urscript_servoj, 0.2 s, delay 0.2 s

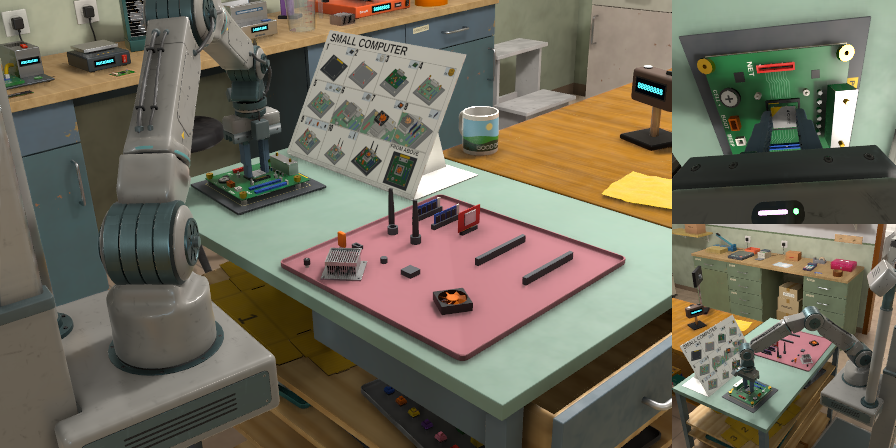R joints -52 43 -5 79 5 58 -46, 462 453 42, 0 1 -100, 100 2 0, 29. Torso joints 412. Base. Camera -265 -983 626, 49 77 -41, 83 -56 -6
servoj([-0.9021, 0.7503, -0.0948, 1.3710, 0.0803, 1.0190, -0.8009])
rq_move(188)
set_torso([0.412])
set_base([0.000, 0.000, 0.0000])

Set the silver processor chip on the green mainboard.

servoj([-0.9015, 0.7544, -0.0937, 1.3758, 0.0802, 1.0094, -0.8008])
rq_move(195)
set_base([0.000, 0.000, 0.0002])
